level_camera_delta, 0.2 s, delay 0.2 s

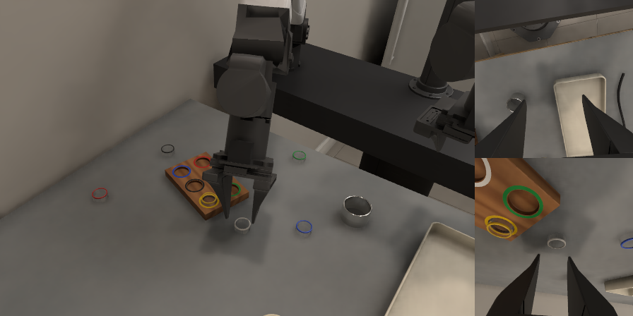R 9 441 399, -13 82 -56, 97 0 -23, 37. L 320 338 412, -3 100 -2, 75 1 -66, 75. Camera 480, 1 64 77, 100 -1 0

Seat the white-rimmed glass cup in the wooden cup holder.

R501518503504500499500 L500500500500500500500
